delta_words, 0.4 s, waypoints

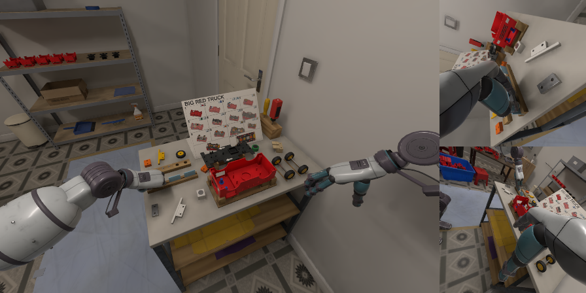R 369 503 331, 0 100 0, -95 0 31, 119, tips 21 -14 152, 30 130 154, 6 130 154. L -274 614 455, -20 87 45, -92 0 -40, 8, tips 21 -36 153, 24 -75 155, 9 -55 86. Base. Camera 663, 0 66 76, 100 0 0

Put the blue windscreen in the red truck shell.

R right 0 tipaway 0t500500500i500500500m500500500 L up 13 close 8t501487497i502513496m500500494 B500500500
